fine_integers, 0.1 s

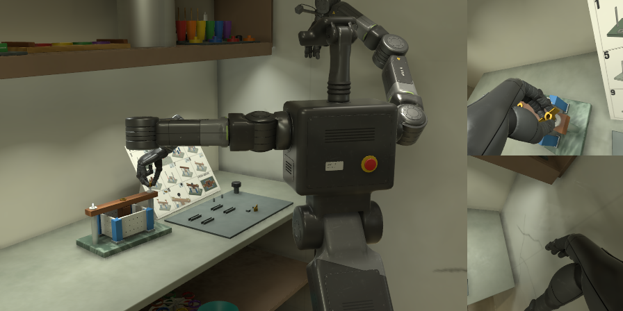R 566 -115 1407, 0 0 -100, 100 0 0, 96, tips 15 -12 123, 21 106 124, 4 106 125, -13 107 122, -28 104 102. L 367 529 995, 2 1 -100, -14 -99 -1, 5, tips 16 -37 124, 25 -59 125, 6 -55 125, -10 -43 56, -22 -42 51. Base. Camera -1399 559 1515, 96 -18 -24, -18 -98 -1
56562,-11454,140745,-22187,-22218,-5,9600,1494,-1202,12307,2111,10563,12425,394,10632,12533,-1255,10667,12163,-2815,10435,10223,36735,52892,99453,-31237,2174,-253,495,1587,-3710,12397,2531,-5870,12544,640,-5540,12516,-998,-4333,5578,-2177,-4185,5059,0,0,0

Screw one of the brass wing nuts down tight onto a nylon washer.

56573,-11395,140743,-22190,-22223,-2,9600,1492,-1200,12307,2112,10562,12425,393,10631,12533,-1256,10666,12164,-2816,10434,10224,36526,52839,99398,-31254,2166,-206,0,1832,-5709,11584,2064,-4254,11843,610,-4921,12250,-1010,-4359,5561,-2139,-4186,5056,6,2,1
